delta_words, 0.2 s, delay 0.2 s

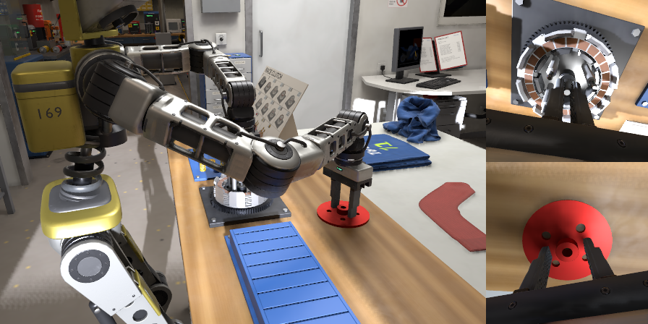R 235 448 806, 0 100 0, -51 0 86, 46. L -11 390 873, 0 100 0, -23 0 97, 10. Base. Camera 468, -1 37 93, 100 2 0

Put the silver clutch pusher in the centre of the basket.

R right 0 tipaway 0 close 46 L right 0 tipaway 0 open 20 B500500500
